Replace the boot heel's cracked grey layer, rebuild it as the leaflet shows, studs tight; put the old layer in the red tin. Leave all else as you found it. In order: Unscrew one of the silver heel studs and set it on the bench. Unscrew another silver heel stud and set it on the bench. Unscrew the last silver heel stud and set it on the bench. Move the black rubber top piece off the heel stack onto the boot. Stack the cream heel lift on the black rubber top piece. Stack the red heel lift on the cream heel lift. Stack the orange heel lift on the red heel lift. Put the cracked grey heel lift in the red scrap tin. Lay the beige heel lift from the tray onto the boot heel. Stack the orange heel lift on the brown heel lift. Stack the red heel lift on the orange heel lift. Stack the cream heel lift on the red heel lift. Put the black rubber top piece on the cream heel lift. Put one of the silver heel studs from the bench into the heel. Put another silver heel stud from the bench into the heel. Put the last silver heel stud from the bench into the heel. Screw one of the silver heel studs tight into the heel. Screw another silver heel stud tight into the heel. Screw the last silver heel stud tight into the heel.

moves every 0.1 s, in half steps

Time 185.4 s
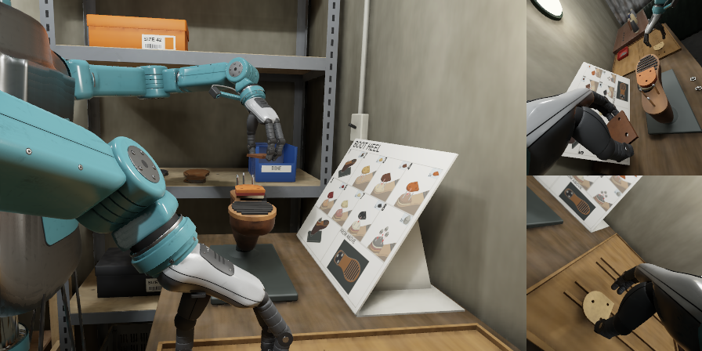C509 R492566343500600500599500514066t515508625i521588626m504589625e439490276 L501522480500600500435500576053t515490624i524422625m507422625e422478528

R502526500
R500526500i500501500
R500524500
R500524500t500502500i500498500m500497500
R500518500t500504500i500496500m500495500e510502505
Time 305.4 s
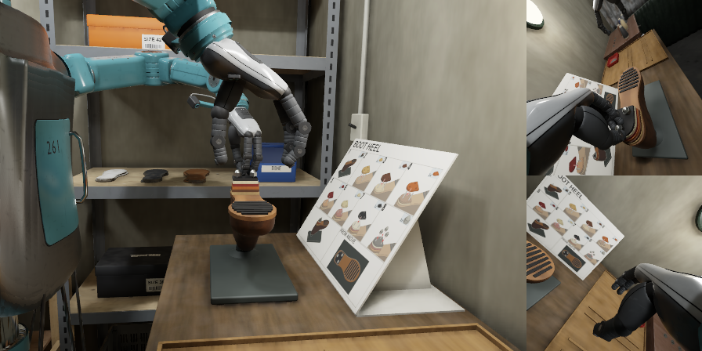C509 R498512370500600500599500514069t515505624i521589626m504589625e465474294 L490529461500600501438499579008t515466624i524443625m506443625e423468526

L500500498498590500500
L500500498500604500500
L498502496500612502500t498490497
L498502496500616502500
L498500498500616502500
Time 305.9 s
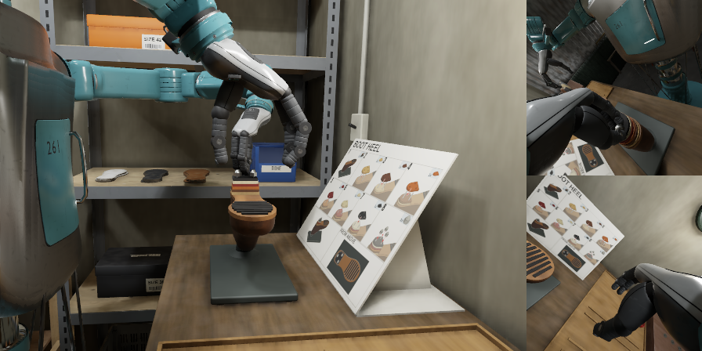C509 R498512370500600500599500514069t515505624i521589626m504589625e465474294 L490529461501600499536500593007t515466624i524443625m506444625e437481516

L498500498502608502500t498492498i499504499m500503499e569494413
L498496498502558502500t500497499i500501499m500501499
L498494498502498502500t500501500i500500499m500499500
L496494498502446500500i500499500m500497500e469492542
L498494498502414500500t499502500i500498500m500497500
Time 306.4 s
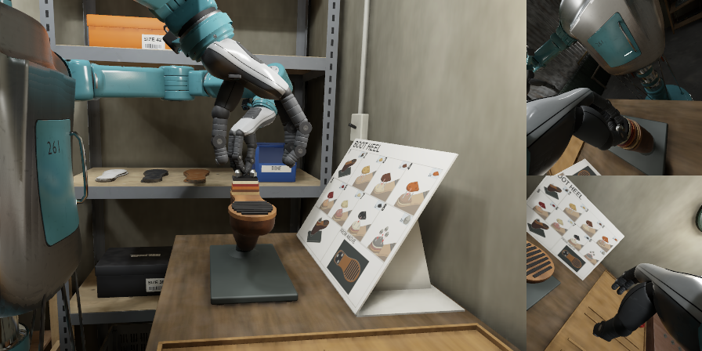C509 R498512370500600500599500514069t515505624i521589626m504589625e465474294 L490529461500600500545500589011t515468624i524441625m506443625e443480509

L500496498502398500500t500502500i500498500m500496500
L500498500500394502500t500503500i500497500m500496500e430480567
L498500502500394500500i500497500
L498500502500394500500m500498500
L504500504500402498500t501499500e454454527
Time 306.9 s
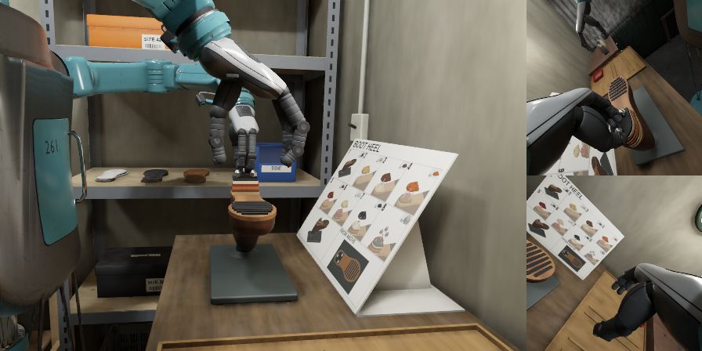C509 R497512370501600500599499514069t515505624i521589626m504589625e465474294 L489528461500600501454499589017t515471624i524438625m507439625e426474525

L508504503498412500500m499499500
L504502502498420500500t500499500
L498500500500424500500m500498501
L498498500500424500500i500499501e505484492
L502500500500420500500
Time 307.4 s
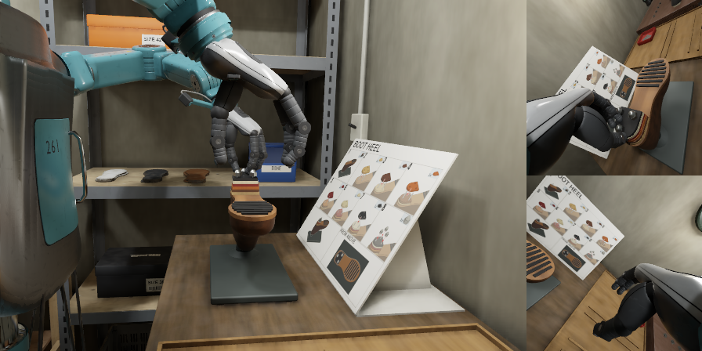C509 R498512370500600500599500514069t515505624i521589626m504589625e465474294 L490528461499600500407499536018t515470624i524437625m506437626e422465525

L504500500500410500500m500499500
L502498500500400498500
L500498500500396498500
L500500500500394500500e568480429
L500500500502394502500
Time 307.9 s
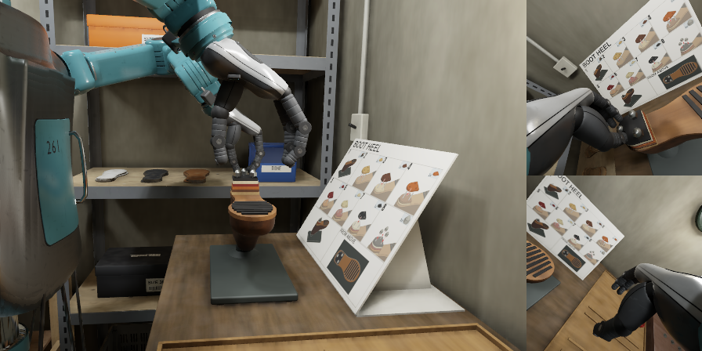C509 R498512370500600500599500514069t515505624i521589626m504589625e465474294 L490528461500600499415500448019t515470624i524436626m506436626e435462514

L500500500502394502500
L498502500502394500500e555500422
L498502500502394502500e545484417
L498500498500394502500e534472414
L498500498500404500500t500495500i499506500m500505500e524478430
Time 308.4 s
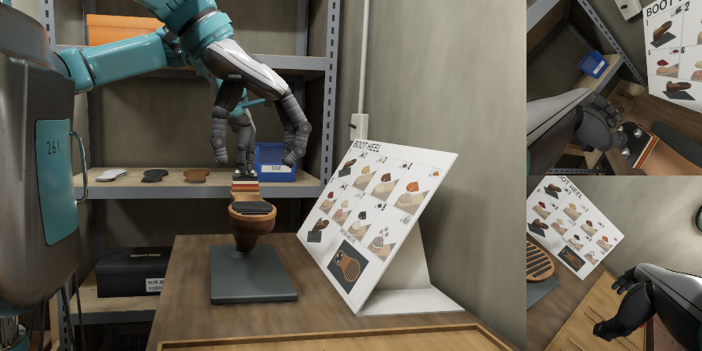C509 R498512370500600500599500514069t515505624i521589626m504589625e465474294 L490528461500600500485500401019t515470624i524436626m506436626e448458493

L498504498502430500500
L500506500502458500500t500495500i500507500m500506500
L500506502500482500500t500500499i500507500m500506500
Lt500500499i500501499m500506499
Lm500504500
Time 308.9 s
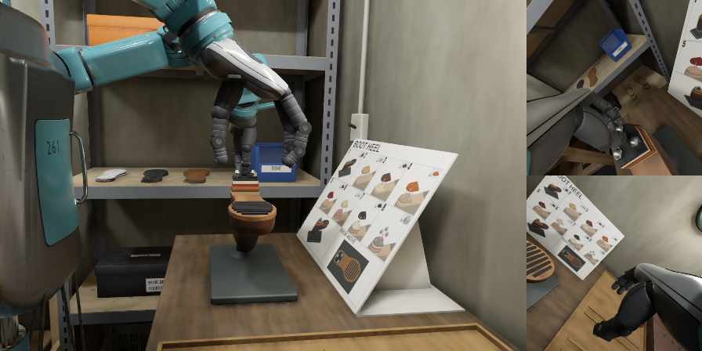C509 R498512370500600500599500514069t515505624i521589626m504589625e465474294 L490529461500600500521500402010t515469624i524444626m506444626e450459487

Lt501493499i499504498m500501499
L500502498500518500500t501489498i499507499m500502499
L502502498500560500500t502486497i499508499m500503498e485482521
L502502500500596502500t501488497i499508498m499504498
L500502502500612502500i498508497m499505497e462476561
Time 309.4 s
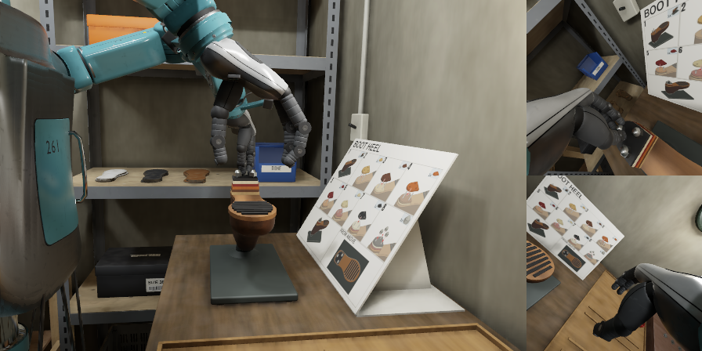C509 R498512370500600500599500514069t515505624i521589626m504589625e465474294 L490529461500600500483500401007t515466624i525444626m506444626e447456491

L500502502498614500500
L500504500498614500500e445492582
L500504500500614500500
L500504498500614500500e433512586
L500504500500614502500
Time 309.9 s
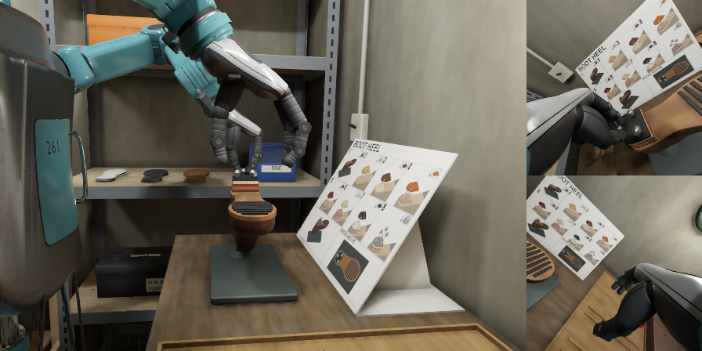C509 R498512370500600500599500514069t515505624i521589626m504589625e465474294 L490529461500600500403500474007t515467625i524445626m506445625e433454512

L500504500500612502500e436524568
L498504498498606502500i499507498m500503499e449508543
L498504498498590500500
L498504500498576500500
L500504500500570500500e495542520
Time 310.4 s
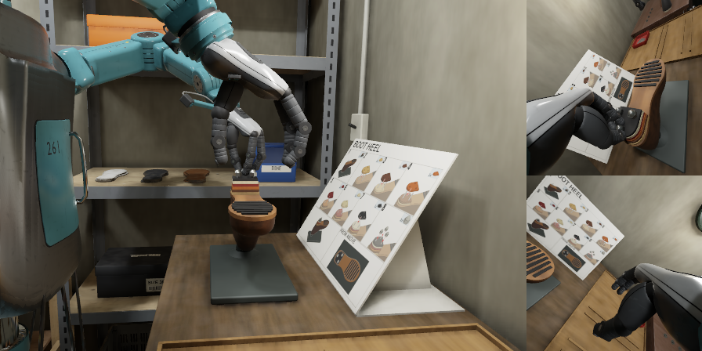C509 R498512370500600500599500514069t515505624i521589626m504589625e465474294 L490529461500600501416499554007t515466625i525445626m506444625e422458523

L500504498500572500500e503566522
Re502500500 L500504498498576500500e513584515
L500504498498578500500e522588505
L498504500500590502500
L498504500500606502500
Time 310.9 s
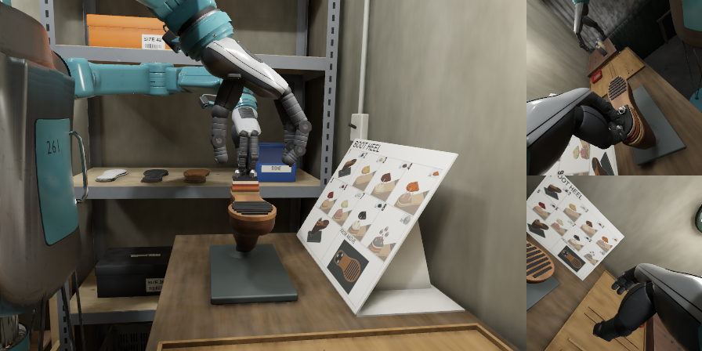C509 R498512370501600500599499514069t515505624i521589626m504589625e465474294 L490529461500600501474499597006t515466625i525444626m506445625e426476525

L498504498500614502500t500488496
L498504498500616502500
L498504498500616500500e577510417
L498504498500608500500t500491498i498506498e569496415
L498500498500558502500t500496499i499502499m500501499
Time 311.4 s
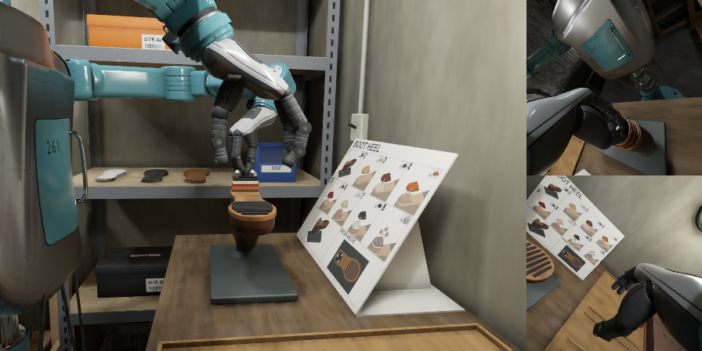C509 R498512370500600500599500514069t515505624i521589626m504589625e465474294 L490529461500600499566500575007t515467625i525445626m506446625e445481507

L498496500502498502500t501500500i500499500m500498500
L498496500502446500500t500500499i500498500m500496501
L500496500502414498500t500501500i500498500e444492568
L500498500500398500500t500502500i500498500m500497500
L500498500500394500500t500504500i500494500m500494500e428484569
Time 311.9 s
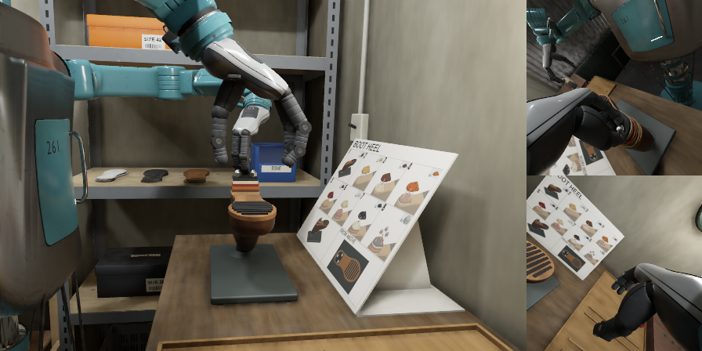C509 R498512370500600500599500514069t515505624i521589626m504589625e465474293 L490528461500600501509499600013t515470625i525441626m506442625e436479517

L500500500498394500500t500505500i499492500m500493500
L500500500498396498500t500502500i499495499m501495500e437464544
L506500502498404498500t500499499m500497500e452450527
L512502503500412498500t500498500i500496500
L506506502500420500500i500499500m499497501
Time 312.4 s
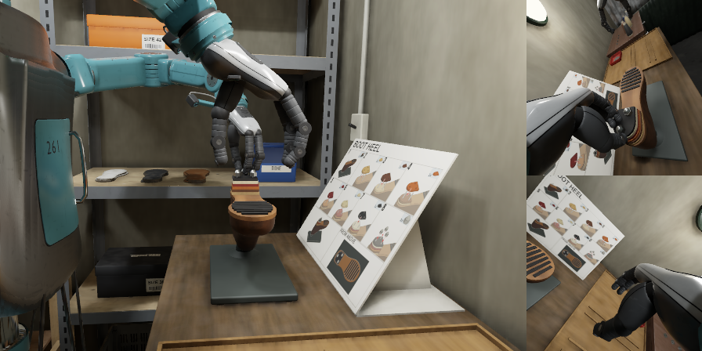C509 R498513370500600500599500514069t515505624i521589626m504589625e465474293 L491529461500600501430499571020t515471624i524435625m506436625e422470526

L500500500500424500500
L498498500500424500500m500500501e506488494
L502500500500418500500m500501500
L504500502500408500500
L502498502500402498500
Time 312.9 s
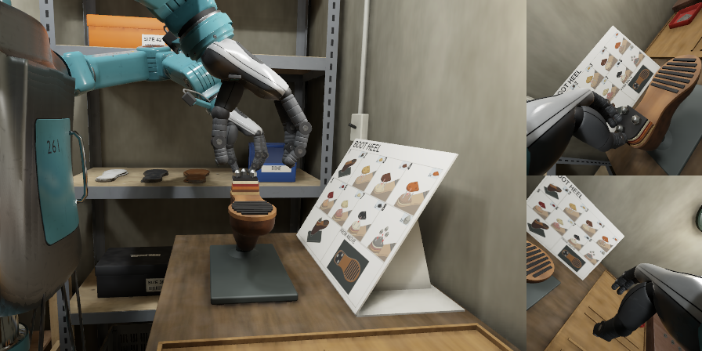C509 R498512370500600500599500514069t515505624i521589626m504589625e465474294 L490528461499600500400499503020t515471625i524436625m506436625e425465523

L500498500500396498500e561480444
L500500500500394500500
L502500500502394500500
L500500500502394500500e565494418
L498500500502394502500e555490418
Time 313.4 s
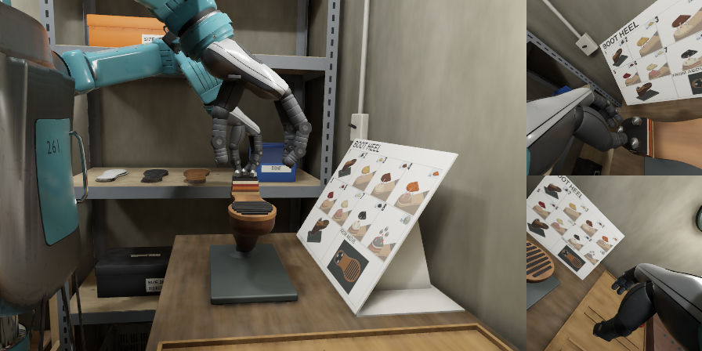C509 R498512370500600500599500514069t515505624i521589626m504589625e465474294 L490528461501600500440500420020t515471625i524436625m506436625e441462506

L498500500500394502500e545480415
L498500498500394502500e533468416
L498502500502404500500t500494500i500504500m500505500e526482430
L500504498502430500500i500505500
L500508500500458500500t500494500i500505500m500505500
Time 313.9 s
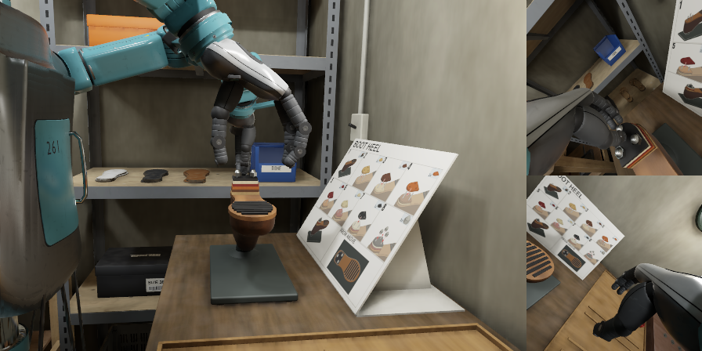C509 R498512370500600500599500514069t515505624i521589626m504589625e465474294 L490529461500600500516500401012t514467625i524440625m506440625e450459488

L500506502500482500500t501500500i500505500m500505500
L498504502i500505500m500505500
L500504500500500502500i500501500m500506500
L500504500t501494498i500501499m500501499
Lt501489497i499503498m500501498
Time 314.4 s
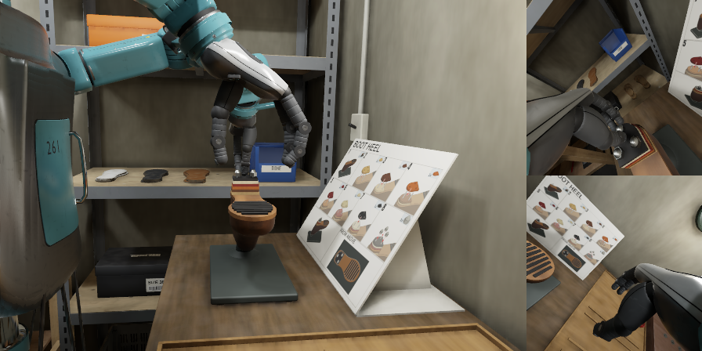C509 R498512370500600500599500514069t515505624i521589626m504589625e465474294 L490529461500600500521500402010t514468625i524442626m506444626e451460487

L500504500500518500500t502486496i499505498m500503497
L500504502500560500500e484482525
L500502502500598500500t501488497m500505498
L502502502500614500500
L502504502500616500500t499489497e454484571
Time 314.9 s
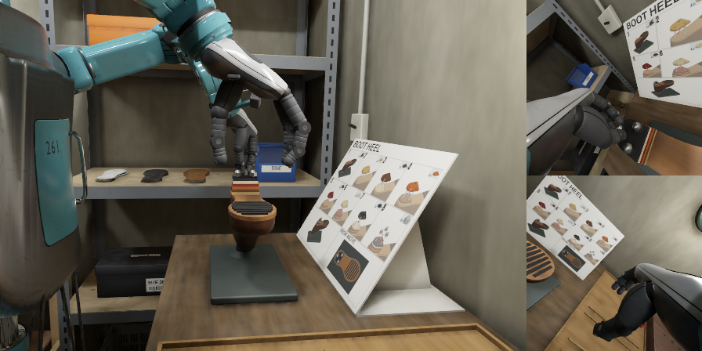C509 R498512370500600500599500514069t515505624i521589626m504589625e465474293 L490529461500600500454500411007t516466625i524442625m506444625e446456496

L502504502500616500500
L502504500500616502500e439502584
L502504500500616502500
L502504500500616500500e431518579
L500504498500614498500
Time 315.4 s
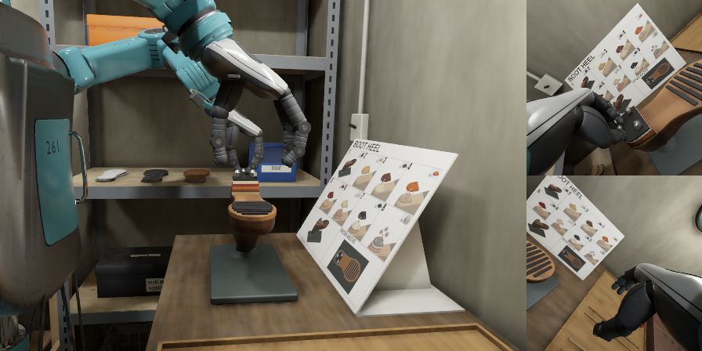C509 R498512370500600500599500514069t515505624i521589626m504589625e465474293 L490529461499600500400499493007t516466625i524443625m506444625e430456516

L500504498500608500500t498488496m500504498e449510545
L500504498500594500500
L500504498498580498500
L500504498498574498500e493544520
L500502498500576498500e503568520
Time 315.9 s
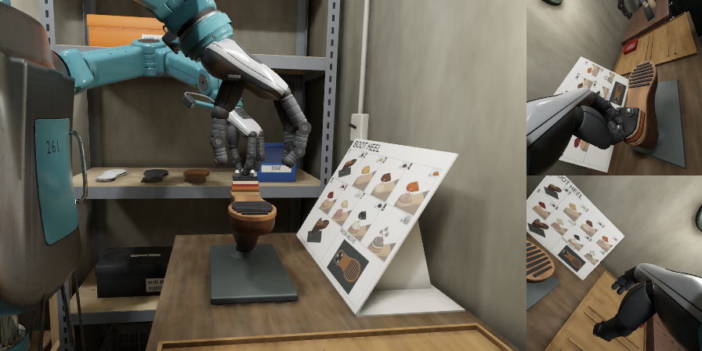C509 R498512370500600500599500514069t515505624i521589626m504589625e465474293 L490529461499600500424499565007t514466624i524443625m507444625e422461524

Re502502500 L500502498500578500500e513582513
L500502496498580500500e526586500
L500502498498594500500
L498502498500608498500
L498504496500616498500
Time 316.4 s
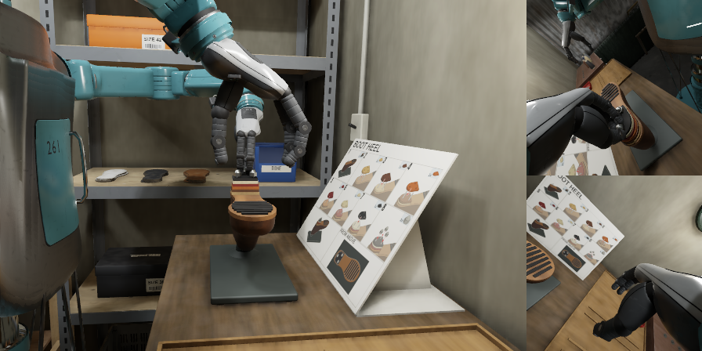C509 R498512370500600500599500514069t515505624i521589626m504589625e465474294 L491529461500600500497500600007t515465624i524442625m506444625e430479522

L498504496500616500500t498490497i498506498
L498502496500616500500e573504417
L498502498500606500500t499492498i499504499m500503499
L498498498500554500500t500497499i500501500m500501500e533490456
L496496498500494500500t500500499i501500500m500498500
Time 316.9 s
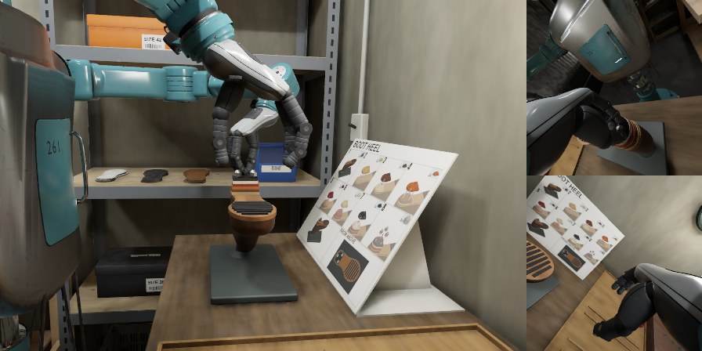C509 R498513370500600500599500514069t515505624i521589626m504589625e465474294 L491529461499600500565501576008t515467625i524442626m506445625e446481505

L496496500502444498500t500501500i500499500m500497500
L498496500502412498500t500501500i500498500m500496500e444494570
L500498498502398498500t500502500i500497500m500496500
L500500500500394498500t500503500i500496500m500495500e426480569
L500500502498394498500t500503500
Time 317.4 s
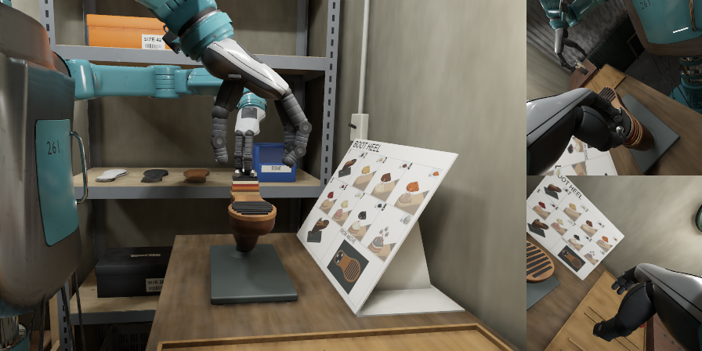C509 R498512370500600500599500514069t515505624i521589626m504589625e465474293 L490529461499600501487499599017t514470625i524438625m507439625e432478520

L500498502498396498500
L506498502498406496500t501500500i500498500e454458527
L510502503500414498500m499499500
L504504500500420500500t500499500m500497501
L498498498500422498500
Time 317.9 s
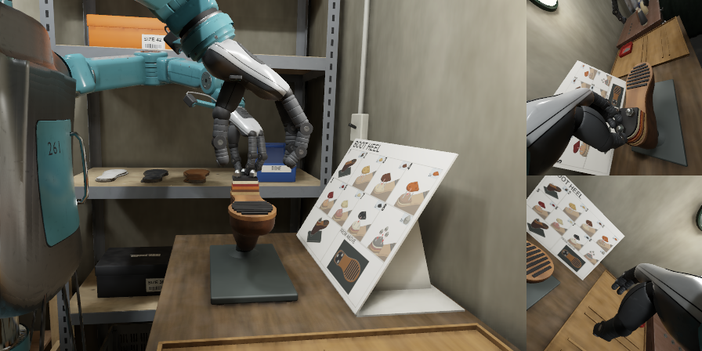C509 R498512370500600500599500514069t515505624i521589626m504589625e465474294 L491529461499600501424499565019t515471625i524437625m507437625e422468526

L498498500500422498500e506494496
L500500500498416500500t501500500
Re504506500 L502500500498406500500
L502500500500400498500e553480454
L502498500502396498500
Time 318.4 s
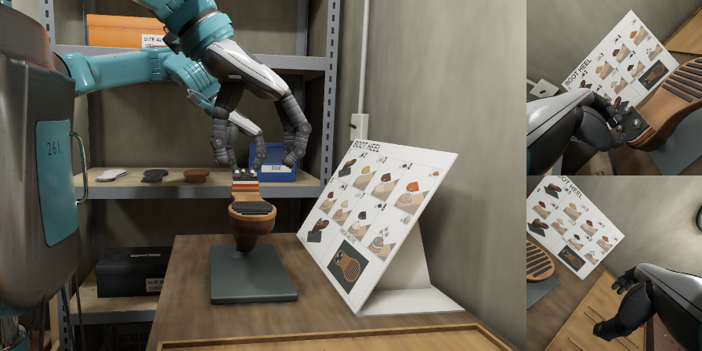C509 R498512370500600500599500514069t515505624i521589626m504589625e465474294 L490529461499600500401499490019t515471625i524437625m507436625e428466521

L500496500502394500500e569478427
L498502500500394500500
L502500500500394500500e561496422
L500500500502394502500e553480414
L498500500502394502500e542466409
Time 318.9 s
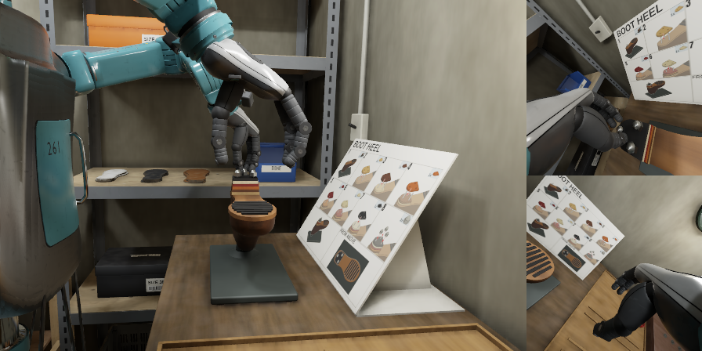C509 R498512370500600500599500514069t515505624i521589626m504589625e465474294 L490528461500600500460500408019t515471625i524437625m507436625e445462501

L496498498502394502500e530460412
L498502498500408502500t500494500i500505500m500505500e521474428
L500504500500436500500
L500506500500464500500t500494500i500505500m500506500
L500506500500486500500t500499500i500505500m500506500
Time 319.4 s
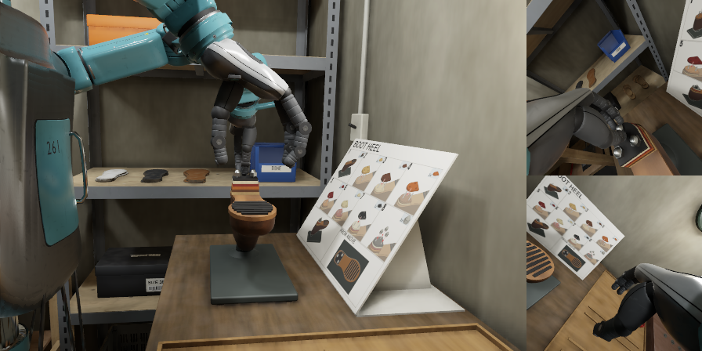C509 R498512370500600500599500514069t515505624i521589626m504589625e465474294 L490529461500600500521500402010t515467625i524441626m507442626e450458486

L500504502i499500500m500506500
Lt501495499i499501499m500501499
Lt501490497i499503499m499502498
L500504500500526500500t502486496i499505499m499503498
L500504502500570500500m499504498
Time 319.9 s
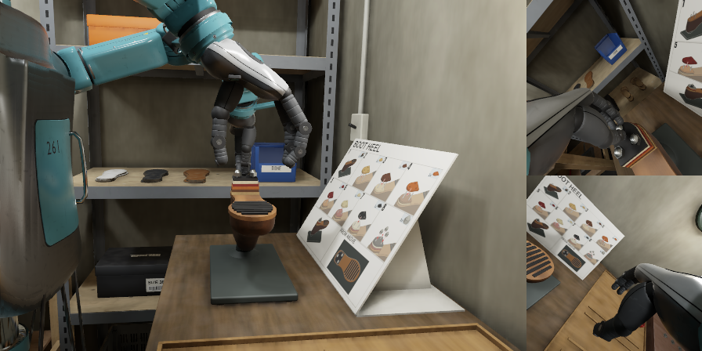C509 R498512370500600500599500514069t515505624i521589626m504589625e465474294 L490529461500600500508500400008t516465624i524442626m506443625e450457487

L500504502500602500500i499506498m500505498e469474548
L500504502500614500500t499488497
L502504502500616502500e453484573
L502504502500616502500i499505498
L502504502500616500500e439508586
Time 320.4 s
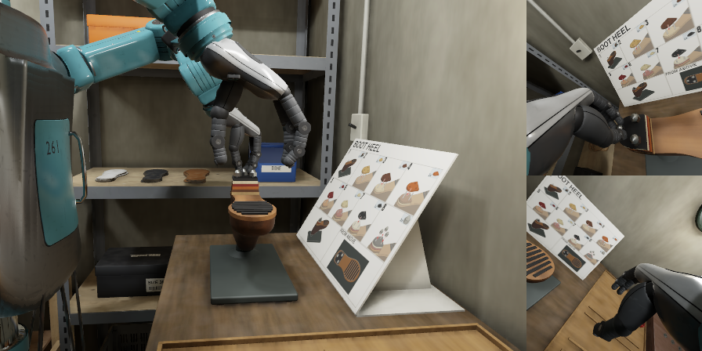C509 R498512370500600500599500514069t515505624i521589626m504589625e465474293 L490529461499600500420499440007t517466625i524443625m506444625e439453503

L500504500500616500500
L500504500500616500500e431518579
L500506500500614500500t498488496m500504498
L500506498500604500500e454506539
L500506498500588498500
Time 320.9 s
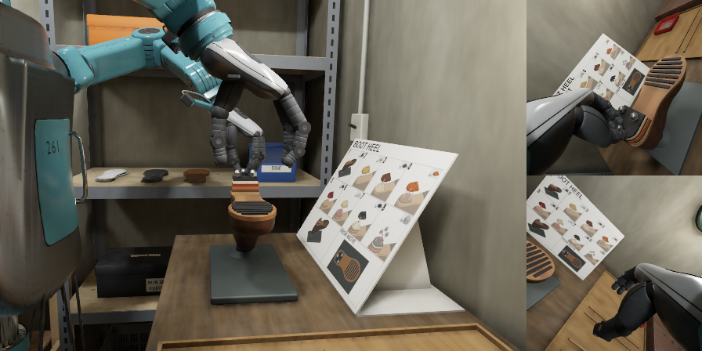C509 R498512370500600500599500514069t515505624i521589626m504589625e465474293 L490529461498600501403498525007t516465625i524442625m506443625e424456520

L500504498498578498500
L502504498498574498500e496552524
L502504498500574498500e506582526
Re502500500 L500504498500576498500e513590517
L500504498498582498500e524586502
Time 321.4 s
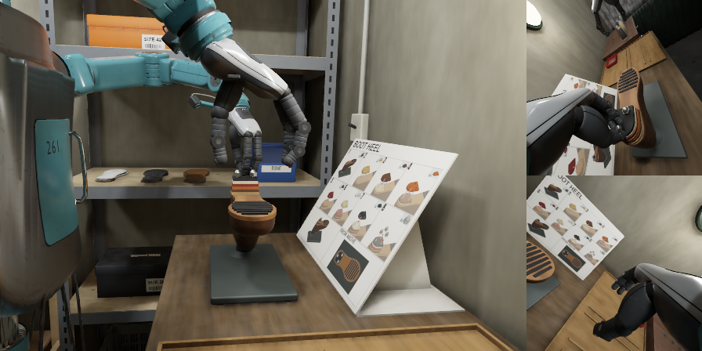C509 R498512370500600500599500514069t515505624i521589626m504589625e465474294 L490529461499600501440499580007t515466625i524443625m506444625e423469526

L500504498498596500500
L500504498500608500500
L498504496500616500500t497488496
L498504496500618500500
L498504496500616500500e575508415
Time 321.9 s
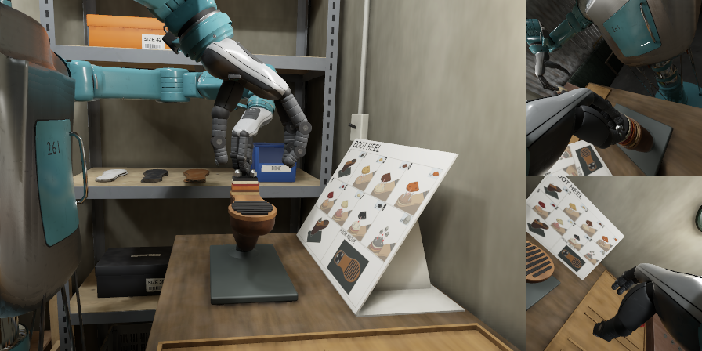C509 R498512370500600500599500514069t515505624i521589626m504589625e465474294 L490529461499600500540500592007t514465625i524443625m506443625e439481514

L498502496500602498500t499492498i499503499m500503499e559490422
L498498498500548500500t500497500i500501500m500501500
L498496498500488500500t500501500i500499500m500498500
L498496498502440498500i500499500m500497500
L498498498502410498500t500501499i500498500m500496500e441492572
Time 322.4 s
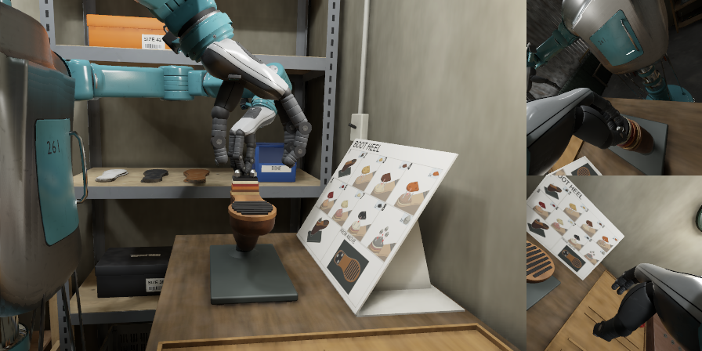C509 R498512370500600500599500514069t515505624i521589626m504589625e465474294 L490529461500600501542500591011t514468625i524441625m506443625e443480509

L500500500500398498500t500501499i500497500m500496500
L500500502500394498500t501504499i500495500m500494500
L500498502500394498500e431470555
L500498500498398498500t501502500m500496500
L506500502498408498500t500499500m499497500e456452525
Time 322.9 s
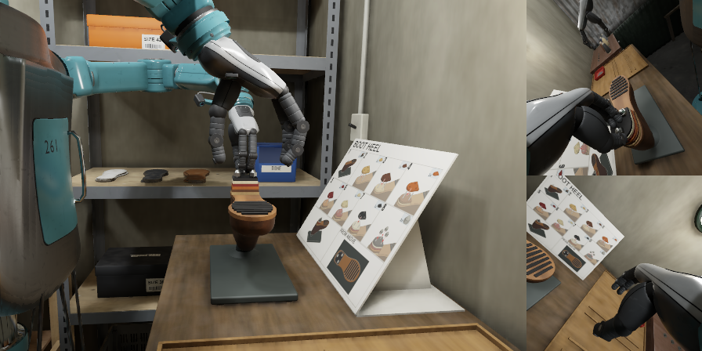C509 R497512370501600500599499514069t515505624i521589626m504589625e465474293 L489528461500600500452499587019t515472624i524437625m507439624e425474525

Re502508502 L510504503498418498500m499496501
L506504502500422500500
L498500500500424500500m500499501
L498498500500424500500m500501500e506490494
L500500500500418500500
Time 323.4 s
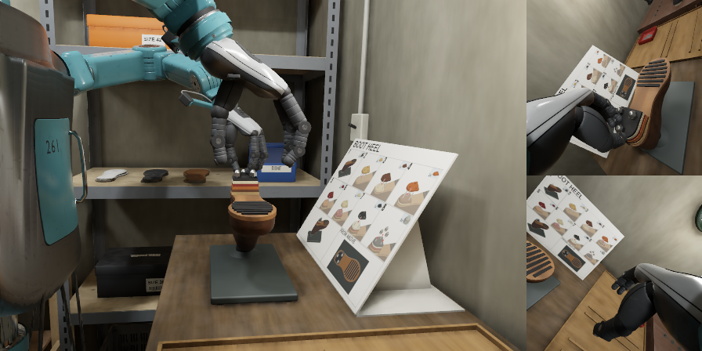C509 R498512370500600500599500514069t515505624i521589626m504589625e465475294 L490528461499600500409499542020t515470624i524436625m506435625e422465525

L502500500500408500500
L502500500500402498500
L502500500500396498500e562478440
L500500500502394500500
L500498500502394500500
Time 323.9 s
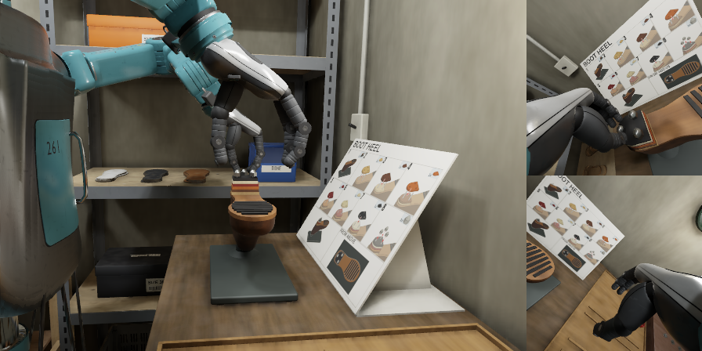C509 R498512370500600500599500514069t515505624i521589626m504589625e465475294 L490529461500600499411500455019t515470624i524436625m506436625e435461513

L498500500502394500500e563496420
L498500500500394502500
L498502500500394502500e545486417
L498502498500394502500e534466410
L500500498502406500500t500496500i500505500m500505500e523476428
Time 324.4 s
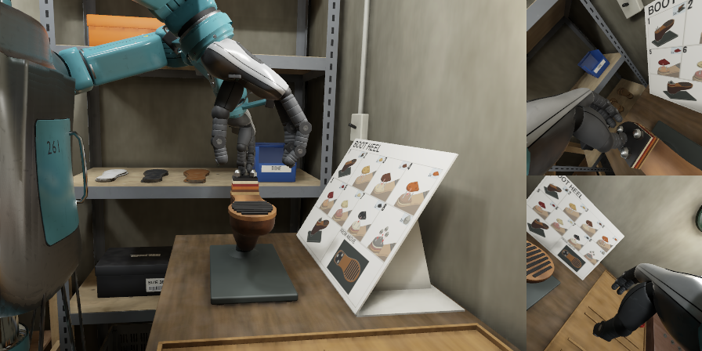C509 R498512370500600500599500514069t515505624i521589626m504589625e465475294 L490529461500600500495500400019t515470624i524436625m506436625e448458493

L500504498502432500500
L498508502500462502500t500496500i500505500m500505500
L500504502500484500500t500499500i500505500m500505500
L500504500500496500500t501501500i500505500m500505500
Li500501500m500505500
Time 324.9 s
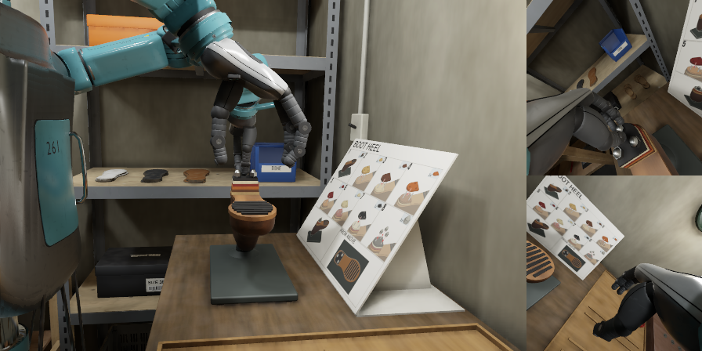C509 R498512370500600500599500514069t515505624i521589626m504589625e465475294 L490529461500600500521500402010t514468624i524443626m506443626e450459487

Lt501498500i499502500m500501500
L500504500500522500500t501493498i499504498m500502498
L500504500500566500500t502487496i499507497m500504497e484482525
L500504500500600502500t502483495i498508497m500506497
L500504500500614502500t500485495m500506497e462476561
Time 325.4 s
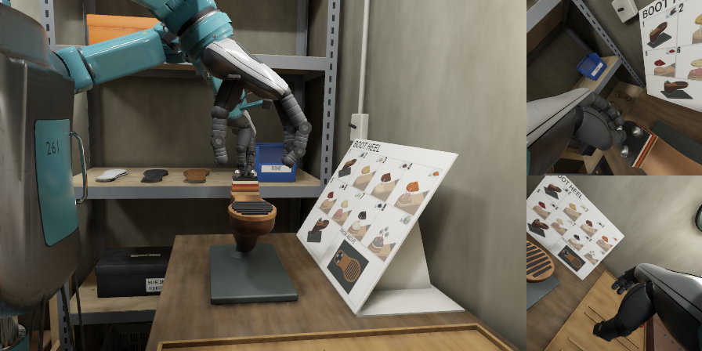C509 R498512370500600500599500514069t515505624i521589626m504589625e465475294 L490529461500600500471500404007t516466624i524443626m506444625e447456492

L502504500498616500500i498508497
L502504500498616500500e445494582
L502504500500616502500
L500504498500616502500e433514584
L500504498500614500500
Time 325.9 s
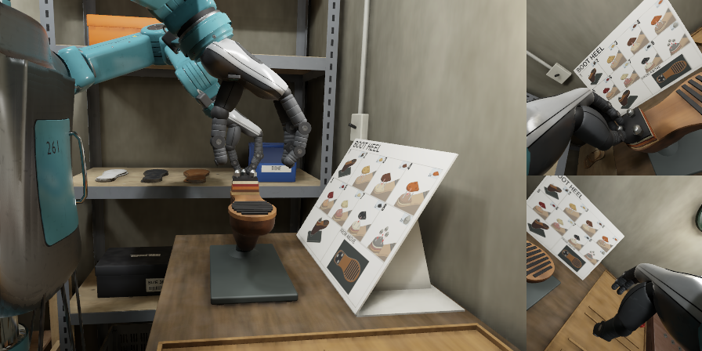C509 R498512370500600500599500514069t515505624i521589626m504589625e465475294 L491529461499600500403499476007t515466624i524444625m506444625e433455512

L498504498498612500500e436520566
L498506498498606500500e451506541
L498504498500590500500
L498504498500576500500
L500504498498572500500e497546520
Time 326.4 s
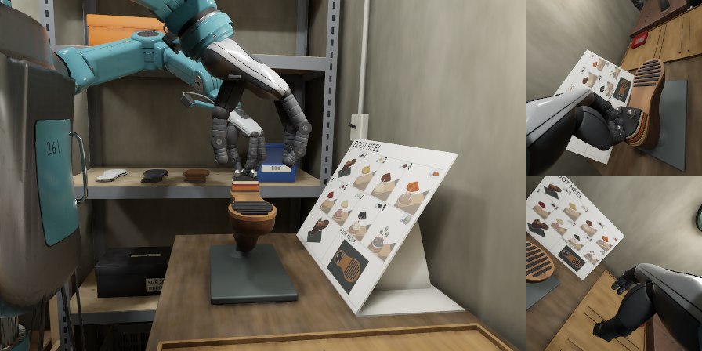C509 R498512370500600500599500514069t515505624i521589626m504589625e465475294 L491529461499600501417499555007t515466624i524444625m506444625e422457522

L500504498498574500500e504578526
Re498498500 L500504498498576500500e513588517
L498504498500580498500t499486496e524588502
L498504498500592500500
L498504498500606500500
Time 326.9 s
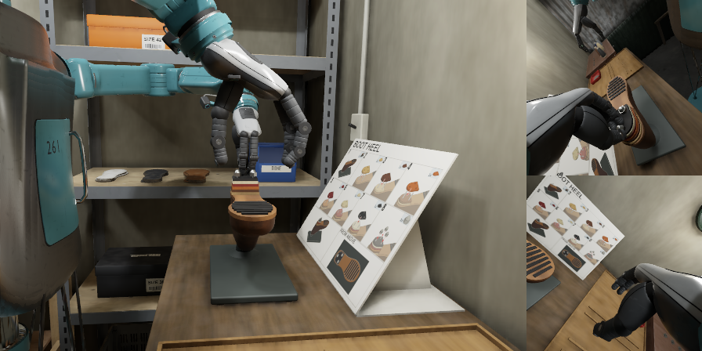C509 R498512370500600500599500514069t515505624i521589626m504589625e465474294 L491529461500600501476499597006t517465624i524443626m506446625e427477524

L498504498498616500500
L496504496500618500500
L496504498500616500500e577506417
L496504498500608502500t496486495e565494416
L496504500500570502500
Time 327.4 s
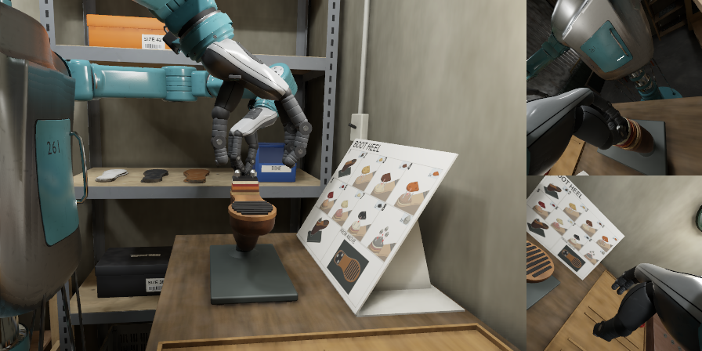C509 R498512370500600500599500514069t515505624i521589626m504589625e465474294 L491529461500600500563500578007t517466624i524443626m506446624e445481506

L496504500
Lm500502499
hold
L496502502502500500500t501490497i499507498
L496500502502488500500t501497499i499502499m500501500
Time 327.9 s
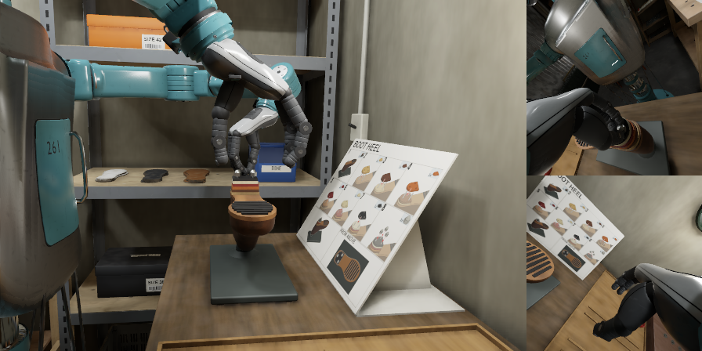C509 R498512370500600500599500514069t515505624i521589626m504589625e465474294 L490529460500600500570500571005t511465623i525443626m506448624e447481503

L496496502500468500500t500501500i500499500m500499500
L498498502500440500500t500502500i500498500m500499500e463496550
L498498502500416500500t501502500i500498500m500498499
L498498502500404500500t501502500i500497500m500497500e435490572
L500500502500400498500t501504500i500496500m500496500
